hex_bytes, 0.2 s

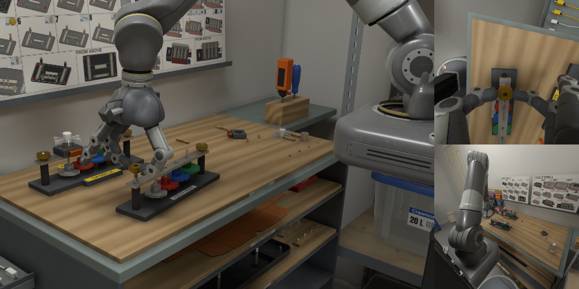R -153 383 964, -4 100 2, -85 -5 52, 25, tips 0 -28 158, 30 108 170, 0 20 160, -30 100 174. Base. Camera 1375, 1 32 95, 100 -4 0

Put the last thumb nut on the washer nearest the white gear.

8037FF84A800800800EF4800800800800800800800800800800800800800800800
